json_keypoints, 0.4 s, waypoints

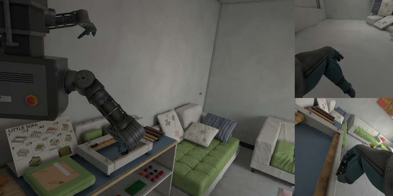R 313 -450 161, 0 0 -100, 54 -84 0, 40, tips 16 20 124, 24 75 125, 7 75 125, -10 43 56. L 530 -138 912, 67 51 -54, -71 65 -27, 96, tips 15 12 123, 21 -106 124, 4 -106 125, -13 -107 122. Base. Camera -884 -466 864, 96 -9 -25, -7 -99 9
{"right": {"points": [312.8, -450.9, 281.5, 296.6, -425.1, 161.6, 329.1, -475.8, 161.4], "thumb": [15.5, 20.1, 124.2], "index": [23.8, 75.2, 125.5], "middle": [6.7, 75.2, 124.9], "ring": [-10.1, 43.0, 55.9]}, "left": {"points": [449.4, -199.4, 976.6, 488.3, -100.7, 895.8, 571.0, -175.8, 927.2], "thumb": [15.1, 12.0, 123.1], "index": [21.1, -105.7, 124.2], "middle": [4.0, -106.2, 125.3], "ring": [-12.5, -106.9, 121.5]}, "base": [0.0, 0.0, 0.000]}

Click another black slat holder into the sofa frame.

{"right": {"points": [313.5, -418.3, 280.0, 296.5, -401.8, 160.2, 328.0, -434.1, 159.8], "thumb": [18.3, 49.6, 115.6], "index": [22.6, 59.9, 122.4], "middle": [5.8, 61.7, 120.8], "ring": [-10.1, 42.8, 55.8]}, "left": {"points": [449.2, -199.5, 976.7, 488.1, -100.9, 895.9, 570.7, -175.9, 927.3]}, "base": [-0.2, 0.2, 0.000]}
